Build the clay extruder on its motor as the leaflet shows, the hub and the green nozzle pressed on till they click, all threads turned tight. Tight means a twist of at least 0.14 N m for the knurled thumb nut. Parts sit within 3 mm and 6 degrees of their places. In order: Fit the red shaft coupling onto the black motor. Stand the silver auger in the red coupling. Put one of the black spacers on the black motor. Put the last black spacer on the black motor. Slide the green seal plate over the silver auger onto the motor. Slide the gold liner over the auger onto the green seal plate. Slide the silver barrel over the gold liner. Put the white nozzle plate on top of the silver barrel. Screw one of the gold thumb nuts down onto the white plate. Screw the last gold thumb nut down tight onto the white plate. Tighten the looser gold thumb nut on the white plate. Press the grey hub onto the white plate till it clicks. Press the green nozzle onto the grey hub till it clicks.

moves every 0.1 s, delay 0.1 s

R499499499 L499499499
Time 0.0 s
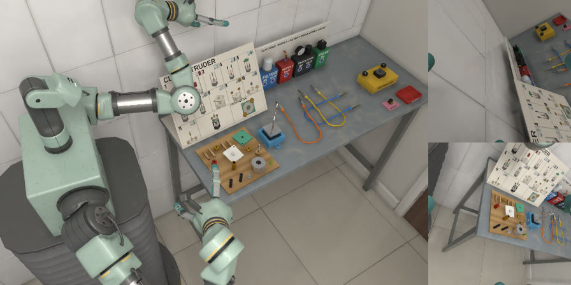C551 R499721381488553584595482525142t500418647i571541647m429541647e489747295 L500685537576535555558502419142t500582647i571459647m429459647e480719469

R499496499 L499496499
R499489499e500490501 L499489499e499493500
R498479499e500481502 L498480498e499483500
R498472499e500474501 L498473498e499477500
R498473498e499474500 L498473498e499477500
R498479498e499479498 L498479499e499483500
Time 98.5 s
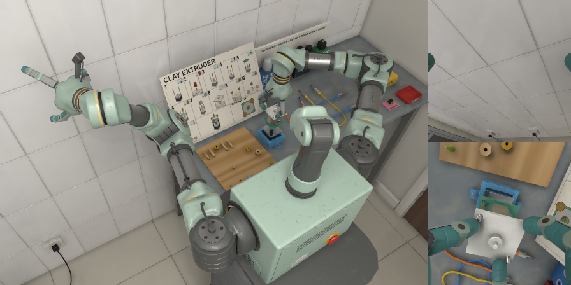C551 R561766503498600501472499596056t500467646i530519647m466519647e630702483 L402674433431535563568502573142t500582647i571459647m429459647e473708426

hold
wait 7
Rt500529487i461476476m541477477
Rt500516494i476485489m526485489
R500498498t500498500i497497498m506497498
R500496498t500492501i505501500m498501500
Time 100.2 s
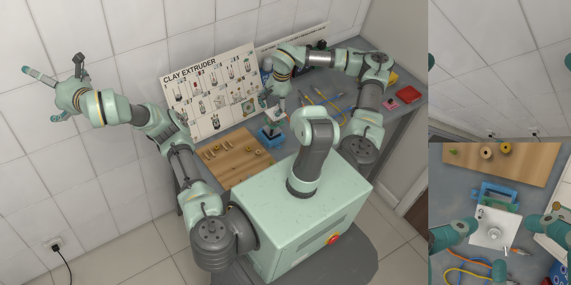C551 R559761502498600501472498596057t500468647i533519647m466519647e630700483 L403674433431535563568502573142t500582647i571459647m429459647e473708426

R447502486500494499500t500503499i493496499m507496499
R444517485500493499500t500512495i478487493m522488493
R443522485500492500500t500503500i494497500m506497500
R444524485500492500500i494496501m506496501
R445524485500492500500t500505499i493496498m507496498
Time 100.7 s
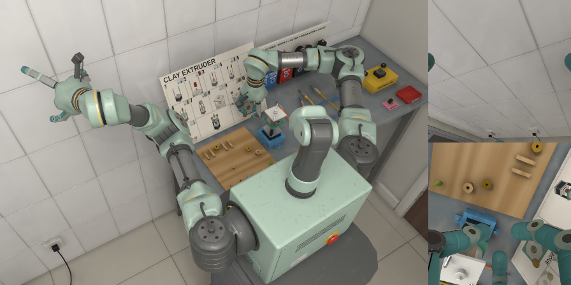C551 R536765496499600500462499593031t500480645i521512645m478513645e609700488 L402674433431535563568502573142t500582647i571459647m429459647e473708426

R446526485500492500500t500520490i475485486m525485486
R448530485500492500500t500498501i499500501m501499501
R453537487500492500500t500503500i495497499m506497499
R460543489501493500500t500488505i512507507m489507507
R472547492t500493503
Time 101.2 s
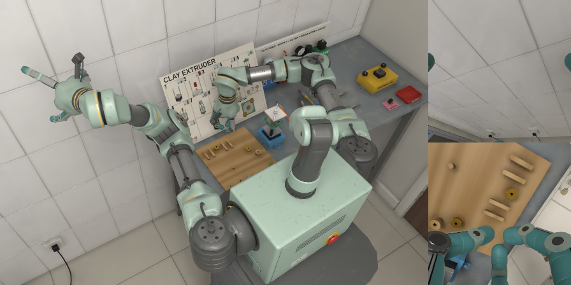C551 R514779489500600500451500587010t500486644i511506642m489506642e585707489 L402674433431535563568502573142t500582647i571459647m429459647e473708426

R483547494501497501500e479535493
R494538497e489530494
R499527498
R500513499
hold
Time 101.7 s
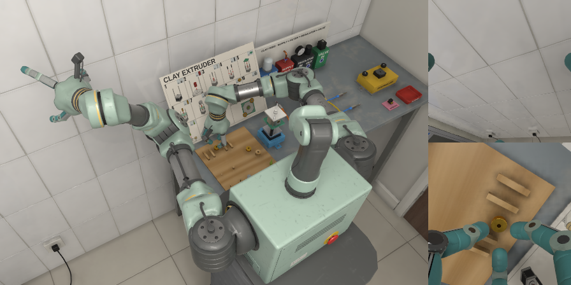C551 R507796487500600501448499585027t500478647i519511646m481511646e576720486 L402674433431535563568502573142t500582647i571459647m429459647e473707426

R500499499500500500500
hold
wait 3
R501499499
R501499500
hold
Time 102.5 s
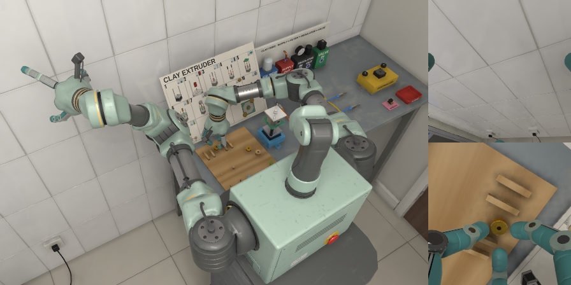C551 R507797487500600500448499585027t500478647i519511646m481511646e576721486 L402674433431535563568502573142t500582647i571459647m429459647e473708426

hold
hold
R500499500500499500500t500496500i504502501m496502501
R499500502500498500500t500490500i509505501m491505501
R498501503i508505500
R497502503
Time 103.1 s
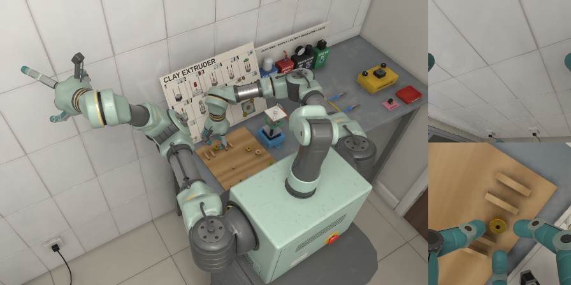C551 R507797488500600500447500585040t500472647i524514647m476514647e576721486 L402674433431535563568502573142t500582647i571459647m429459647e473708426

R498504502
R499505502
R500506501
R500507500
R500507499
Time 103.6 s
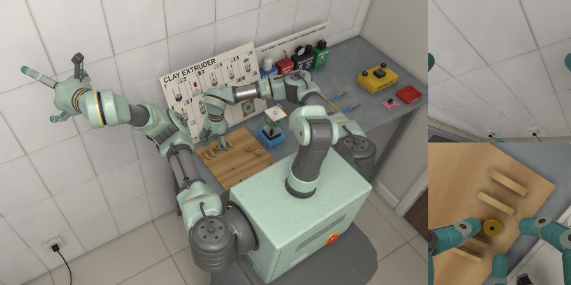C551 R506800490500600500447500585048t500468647i527516646m473516647e575722486 L402674433431535563568502573142t500582647i571459647m429459647e473708426

R501507498
R501505499
R501503499
R500501499
hold
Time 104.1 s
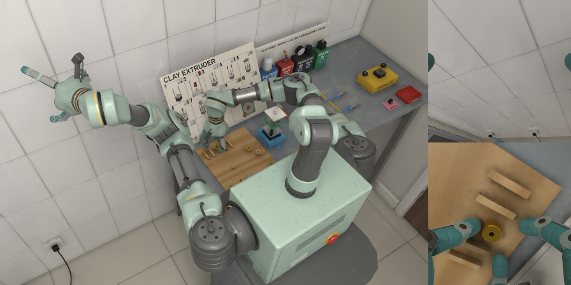C551 R506803490500600500447500584048t500468647i528516646m473516647e574724485 L402674433431535563568502573142t500582647i571459647m429459647e473708426

hold
Rt500505499i497498500m505497499
Rt500513499i490494500m511493499
Rt500512500m511494500
Rt500511500i490494500m510494500
Rt500510500i490494500
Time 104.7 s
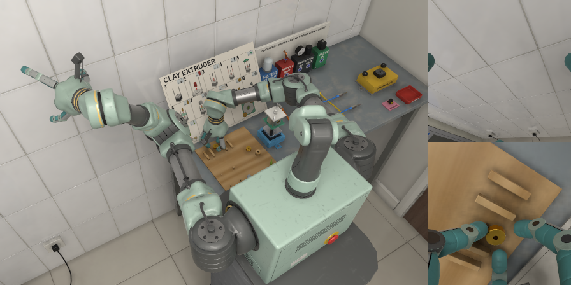C551 R506803490500600500447500585029t500478646i521512647m481511647e574724485 L402674433431535563568502573142t500582647i571459647m429459647e473708426

Rt500501499i498498498m502499498
Rt500502497i496497496m505497496
Rm506497496
Rt500506497i493497497m508496497
Rt500505499i494498499m505497499
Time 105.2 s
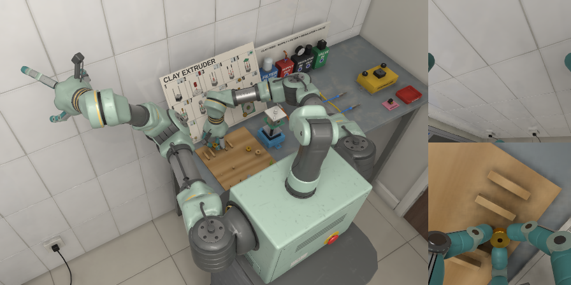C551 R506803490500600500447500584018t500483645i516508645m486508645e574724485 L402674433431535563568502573142t500582647i571459647m429459647e473708426

Rt500504499i496499499m503497499
hold
Rt500503499m504497498
Ri496498498m505497498
hold
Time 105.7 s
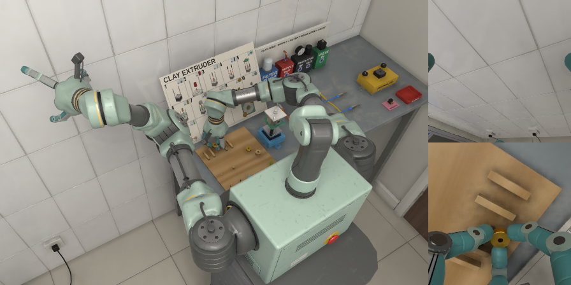C551 R506803490500600500447500584018t500484646i515509646m485508646e574724485 L402674433431535563568502573142t500582647i571459647m429459647e473708426

hold
hold
hold
R501497499
R501496499
R501493499
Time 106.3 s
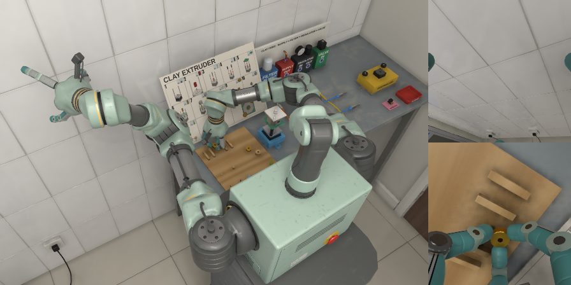C551 R506803490500600500447500584018t500483646i515509646m486508646e574724485 L402674433431535563568502573142t500582647i571459647m429459647e473708426

R502488499
R510477499
R520465500500499500500
R532455501
R540450501
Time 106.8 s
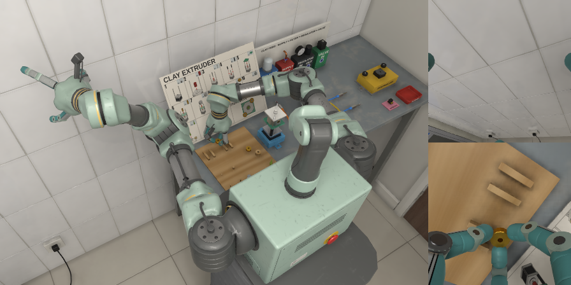C551 R510794490500600501446499584018t500483646i515509646m486508646e578720487 L402674433431535563568502573142t500582647i571459647m429459647e473708426

R544449501e545472505
R545449501t500504498i495497498m505496497e545473502
R545449501500499499500t500505498m506496497e543470500
R544449502t500506498i494496498m507495497
R544449501
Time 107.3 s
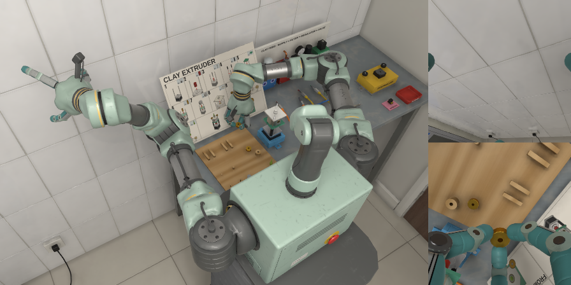C551 R532770492499600501445499584017t500484646i515509646m486508646e602703489 L402674433431535563568502573142t500582647i571459647m429459647e473708426

R544449501499499500500
R544449501i493497497m507496496
R546452501
R548463501
R547480501t500505498i494497497m505496497
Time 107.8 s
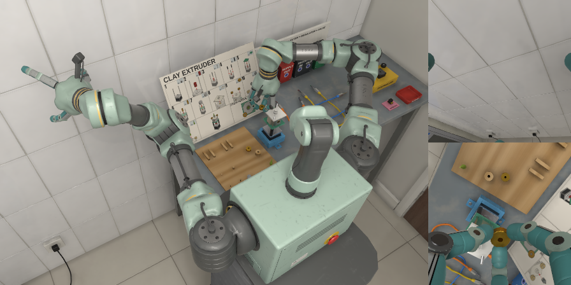C551 R552749494499600500444499583017t500484646i515509646m486508646e622691484 L402674433431535563568502573142t500582647i571459647m429459647e473708426

R534509500t500504498i495498498m504496498
R519532500t500503498i496498498m504497498
R506538499500499499500
R500529499
R498514499
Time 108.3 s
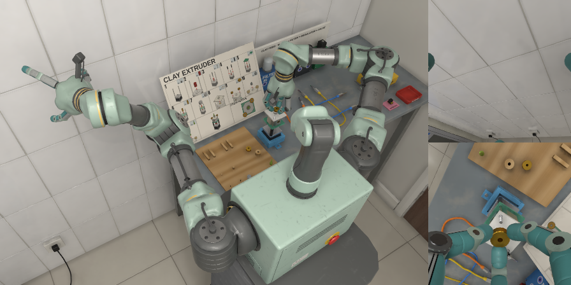C551 R561758495499600500444500583018t500483646i515509646m486508646e631695482 L403674433431535563568502573142t500582647i571459647m429459647e473708426

R499505498
hold
hold
hold
hold
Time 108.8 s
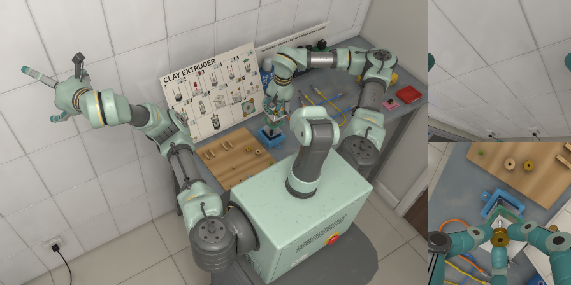C551 R561760495500600500444500583018t500483646i515509646m486508646e631697482 L403674433431535563568502573142t500582647i571459647m429459647e473708426

hold
hold
R498498498
hold
hold
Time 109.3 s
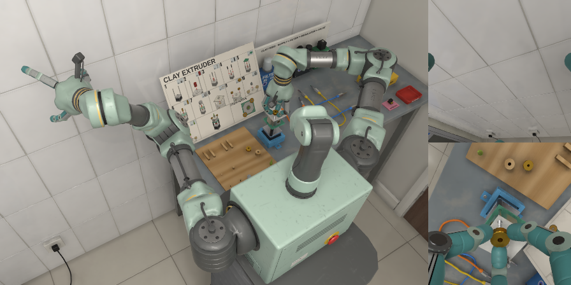C551 R561760495500600500444500583018t500483646i515509646m486508646e630697482 L402674433431535563568502573142t500582647i571459647m429459647e473708426

hold
R500499499500499500500
R500501498500493500500
R500503498500487500500
R500504498500487499500
R500504498
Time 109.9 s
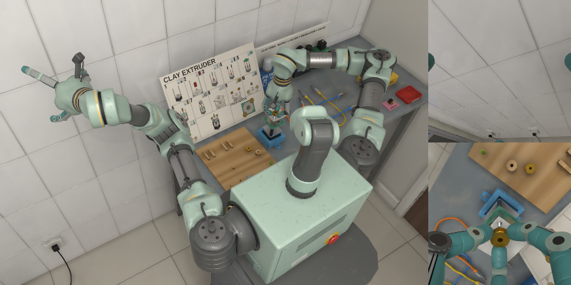C551 R561762495500600500435500576018t500483646i515509646m486508646e630697482 L402674433431535563568502573142t500582647i571459647m429459647e473708426

R499504499501497500500
R499504499
R500503499
R500503498
R500504498
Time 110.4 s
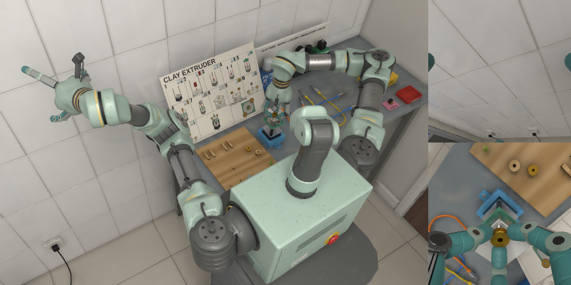C551 R561764495500600501433500574018t500483646i515509646m486508646e630698482 L402674433431535563568502573142t500582647i571459647m429459647e473708426

R500504498
R499504498
R499504498
hold
hold
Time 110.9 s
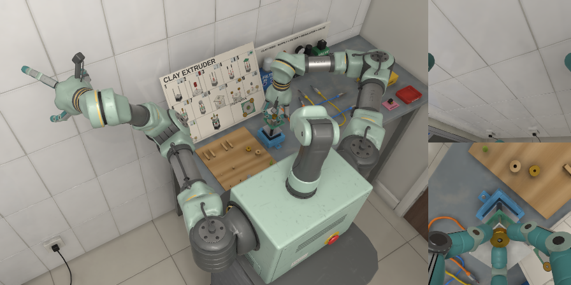C551 R561766495500600500433500574018t500483646i515509646m485508646e630699483 L402674433431535563568502573142t500582647i571459647m429459647e473708426

hold
hold
hold
R500498498500525500500
R500498498500550500500
R500498498500568500500
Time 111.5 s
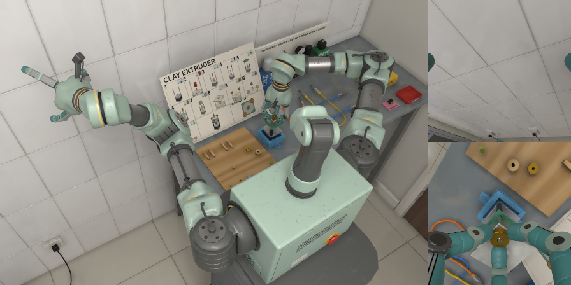C551 R561766495500600500444500583018t500483646i515508646m485508646e630699483 L402674433431535563568502573142t500582647i571459647m429459647e473708426

R499498498500572500500t500504499m505495497
R499498498500573501500i495498498m505494497
R499498498500573501500t500505498i494497497m506494496
R499498498500573500500m507494496
R499499498500573500500
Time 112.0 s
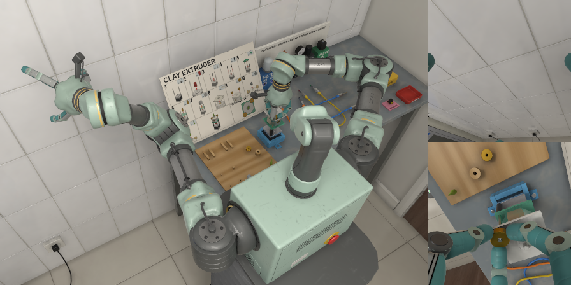C551 R561766495499600500549500587017t500484646i515508646m486508646e630704482 L402674433431535563568502573142t500582647i571459647m429459647e473708426

R499498498500574500500
R499498499500573500500
R499498499500573500500
R499498499500573500500
R499498499501573500500
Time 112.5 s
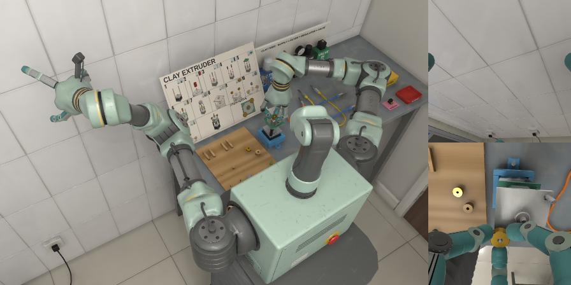C551 R561766495500600500600500494017t500484646i515508646m486508646e630709482 L402674433431535563568502573142t500582647i571459647m429459647e473708426

R499498499500573500500
R500498499500573500500
R500498499500573500500i493498497e494518500
R500498499500573500500
R499498499500573500500
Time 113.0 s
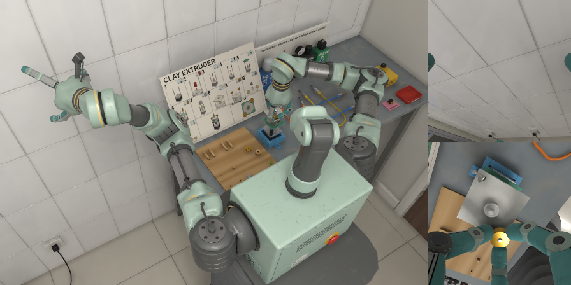C551 R561766495500600500538500408017t500484646i515508646m486508646e630715482 L402674433431535563568502573142t500582647i571459647m429459647e473708426

R500498499500573500500
R500498498500573500500
R500498498500573500500
R500498498500573500500
R500498498500573500500
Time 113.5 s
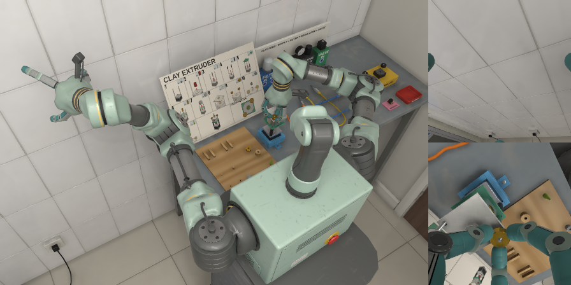C551 R561766495499600500434500425017t500484646i515508646m486508646e628722481 L402674433431535563568502573142t500582647i571459647m429459647e473708426

R500498498500573500500
R500498498500571500500
R500498498500568500500i495499498m505494497e494508500
R500498498500555500500t500502499i498499499m502498499e497501501
R500498498500539500500t500499500i501500500m500501500
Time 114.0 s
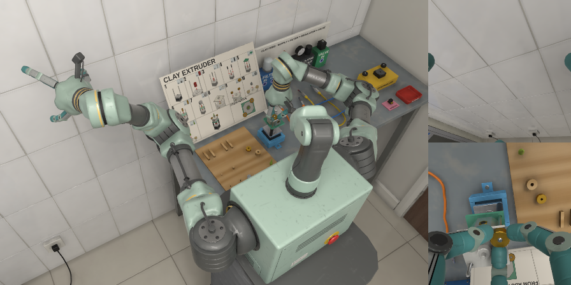C551 R561766495500600500405500531018t500484646i515509646m485508646e626729480 L402674433431535563568502573142t500582647i571459647m429459647e473708426

R500498499500521500500t500498500i502501500m499501500e498496502
Ri501501500
hold
hold
R499496498500475500500e502485503
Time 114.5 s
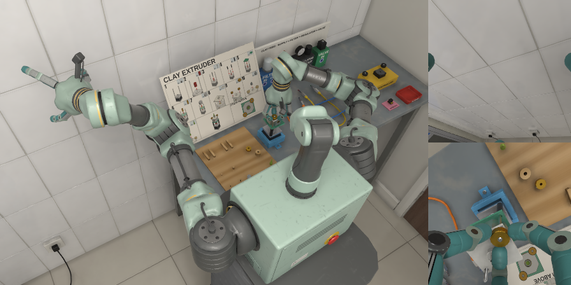C551 R561766495500600500412500548021t500482646i517509646m484509646e627728480 L402674433431535563568502573142t500582647i571459647m429459647e473708426

R499493498500450500500e505472505
R500493498500432500500i499500500
R500496498500428500500m499500500
R500498498500427500500t500499500i500500501m499501500
R499498498500427500500
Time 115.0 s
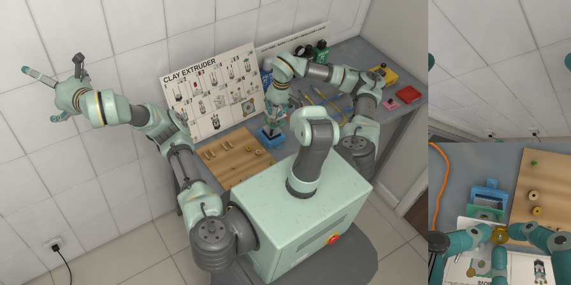C551 R561765495500600500405500470021t500482646i516509646m484509646e629719482 L402674433431535563568502573142t500582647i571459647m429459647e473708426

R500498498500427500500i501501500m499501500
R500498498500427500500t500499501i501501500
R500498498500427500500
R499498499500427500500
R499498499501427500500
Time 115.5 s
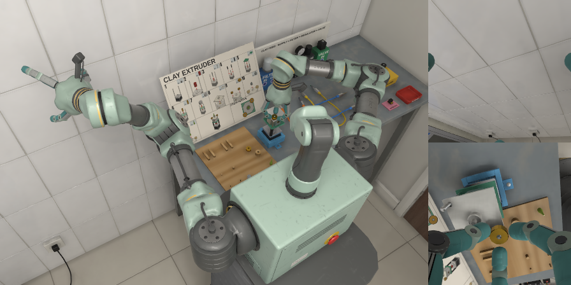C551 R561765495500600500486500401024t500480647i517510646m483510646e630712482 L402674433431535563568502573142t500582647i571459647m429459647e473708426

R500499499501427500500
R500499498500427500500
R500499498500427500500
R500498498500427500500
R500498498500427500500
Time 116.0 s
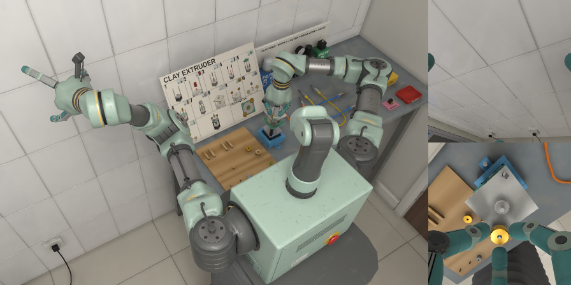C551 R561765495500600500583500444024t500480647i517510646m483510646e630707482 L402674433431535563568502573142t500582647i571459647m429459647e473708426

R500498499500427500500
R499498499500427500500
R499498499501427500500
R499498498501427500500
R500499498500427500500
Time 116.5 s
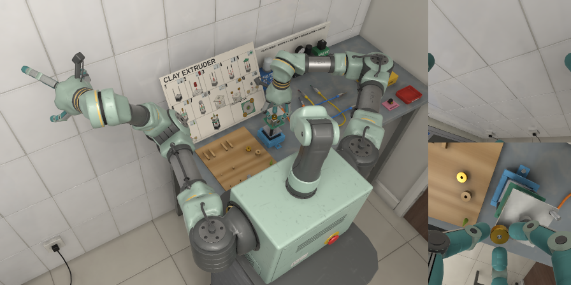C551 R561765495500600501580500559024t500480647i517510646m483510646e630701483 L402674433431535563568502573142t500582647i571459647m429459647e473708426

R500498498500427500500
R500498499500427500500
R500498499500427500500
R500499498500427499500
R500499498500430500500
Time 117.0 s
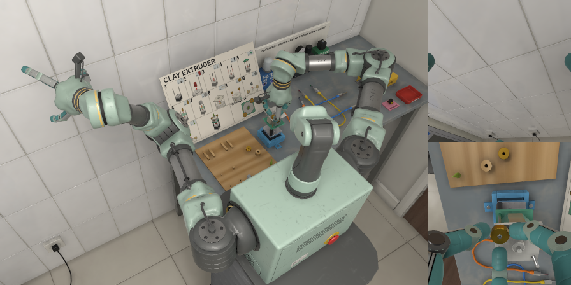C551 R561765495500600500493500600024t500480647i517510646m483510646e630697482 L402674433431535563568502573142t500582647i571459647m429459647e473708426

R499501498500441500500
R499502499500456500500t500505500i497498500m503498500
R500502499500475500500i496498500m504498500
Rt500506500i496498500
Rt500501499i499500500m501500500
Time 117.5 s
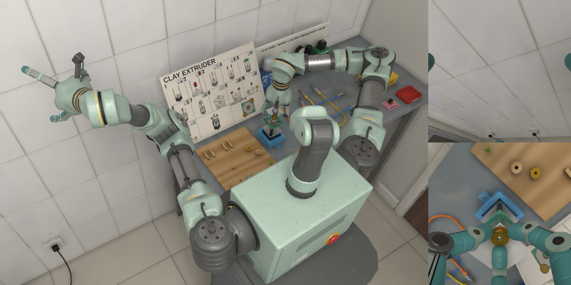C551 R561766495500600500428500570019t500483647i515509647m485509647e629695482 L402674433431535563568502573142t500582647i571459647m429459647e473708426

Rt500504498i496497498m504498498
Rt500508496i491494495m509495495
Rt500510496i489493494m511494494
hold
R499499498501504500500
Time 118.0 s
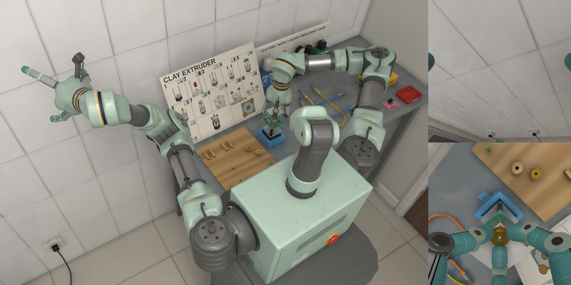C551 R561766495500600500428500570016t500484647i514509646m486508646e629695482 L402674433431535563568502573142t500582647i571459647m429459647e473708426

R499499498501525500500
R499499499500549500500
R499499499500566500500
R500499499500572500500
R500499498500573500500
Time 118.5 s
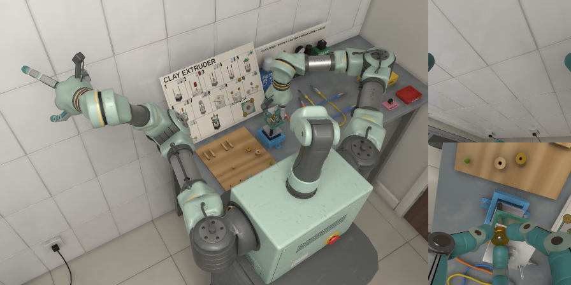C551 R561766495500600500478500598016t500484647i515508646m487509646e630697482 L403674433431535563568502573142t500582647i571459647m429459647e473708426

R500499499500573500500m508493496
R500499499500573500500
R500499499500573500500e498506501
R500499499500573500500
R500499499500573500500
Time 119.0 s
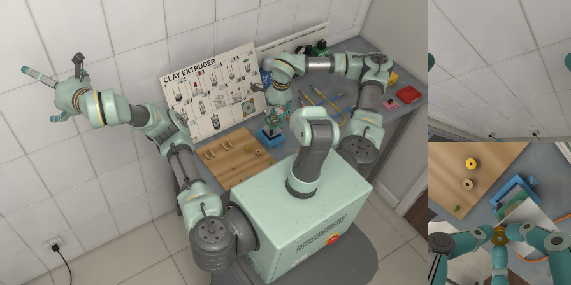C551 R561766495500600500578500562016t500484647i515508646m486508646e630701483 L402674433431535563568502573142t500582647i571459647m429459647e473708426

R500499499500574500500
R500499499501574500500
R500500498501573500500
R500500498500573500500
R500499498500573500500
